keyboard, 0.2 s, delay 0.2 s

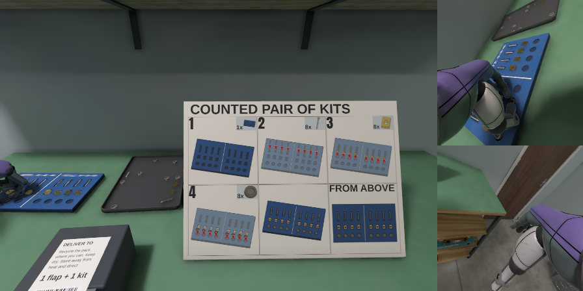R 424 129 -230, 12 98 12, 69 -18 70, 96, tips 15 -12 123, 21 106 124, 4 106 125, -13 107 122. L -529 356 402, 2 100 3, -72 3 -70, 4, tips 18 -33 107, 19 -59 108, 7 -45 65, -11 -42 57. Base. Head 45 27. Camera 368, 0 45 89, 100 0 0

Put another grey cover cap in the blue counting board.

L> d24 r15 w10 k1 q6 z8 index 0 -1 0 middle 0 1 4 ring 1 1 3
